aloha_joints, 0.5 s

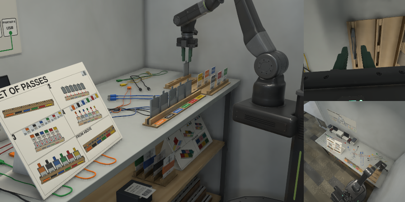R joints -3 38 77 0 64 78, 596 -34 1018, 0 0 -100, -96 -27 0, 28. Torso joints 493. Base. Camera -723 1481 1413, 69 -65 -31, -69 -73 0
[-0.058, 0.671, 1.344, 0.002, 1.124, 1.355, 0.25, 0.493, 0.000, 0.000, 0.000]

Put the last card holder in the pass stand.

[-0.063, 0.711, 1.372, -0.004, 1.061, 1.355, 0.25, 0.493, 0.000, 0.000, 0.000]
